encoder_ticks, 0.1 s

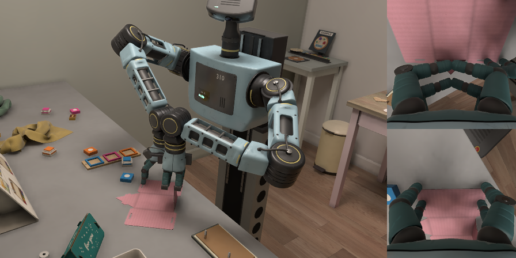R joints 117 -1 -126 103 -65 53 133, 359 35 14, -2 -1 -100, -68 73 0, 101, tips 19 -59 131, 19 59 131, -19 59 131, -19 -59 131. L joints 61 45 -65 119 -106 103 -69, 402 144 52, 0 0 -100, -73 -68 0, 0, tips 19 6 106, 19 -6 106, -19 -6 108, -19 6 108. Torso joints 618. Base. Camera 1001 858 685, -62 -66 -42, -75 66 5
3375,2033,615,3215,1312,2646,3563,101,19,-59,131,19,59,131,-19,59,131,-19,-59,131,2745,2555,1308,3399,839,3215,1258,0,19,6,106,19,-6,106,-19,-6,108,-19,6,108,618,0,0,2048

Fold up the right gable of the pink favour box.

3364,2028,612,3204,1317,2652,3555,102,19,-59,131,19,59,131,-19,58,131,-19,-56,132,2758,2547,1264,3377,836,3210,1260,0,19,8,108,19,-9,108,-19,-6,107,-19,6,107,616,0,0,2048
